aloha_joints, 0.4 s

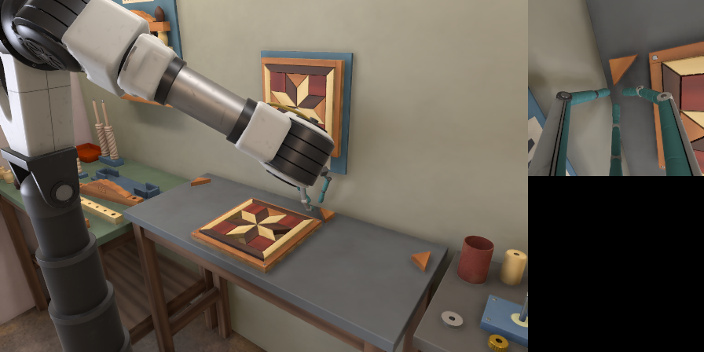R joints 41 49 -69 101 37 -66 -82, 621 -267 31, 39 0 -92, -68 67 -29, 28, tips 0 -20 199, 18 10 199, -18 10 199. Torso joints 495. Base. Camera -253 -787 563, 71 58 -40, 62 -78 -4
[0.724, 0.847, -1.204, 1.763, 0.646, -1.144, -1.432, 0.16, 0.000, -0.020, 0.199, 0.018, 0.010, 0.199, -0.018, 0.010, 0.199, 0.495, 0.000, 0.000, 0.000]

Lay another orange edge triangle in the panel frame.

[0.707, 0.846, -1.209, 1.733, 0.635, -1.108, -1.441, 0.07, 0.000, -0.012, 0.199, 0.011, 0.007, 0.199, -0.011, 0.006, 0.199, 0.495, 0.000, 0.000, 0.000]
